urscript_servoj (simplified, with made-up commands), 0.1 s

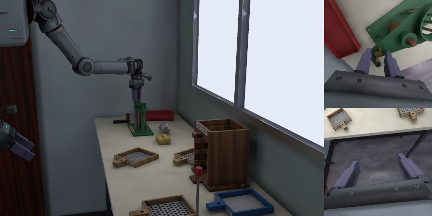R joints 22 46 -46 94 -38 -8 -141, 503 -148 990, 39 63 -67, 85 -52 0, 94. L joints 7 29 75 62 22 -92 90, 130 794 968, 0 0 -100, 16 -99 0, 34. Torso joints 629. Base. Camera 1559 -746 1408, -61 76 -23, 78 62 0
right: servoj([0.3834, 0.7943, -0.8029, 1.6429, -0.6658, -0.1465, -2.4605])
right: rq_move(0)
left: servoj([0.1161, 0.5147, 1.3141, 1.0788, 0.3891, -1.6043, 1.5645])
left: rq_move(163)
set_torso([0.629])
set_base([0.000, 0.000, 0.0000])

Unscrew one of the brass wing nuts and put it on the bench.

right: servoj([0.3847, 0.7922, -0.8034, 1.6412, -0.6657, -0.1469, -2.4609])
left: servoj([0.1451, 0.5529, 1.2917, 1.0172, 0.3874, -1.5835, 1.5798])
set_base([0.000, 0.000, -0.0003])
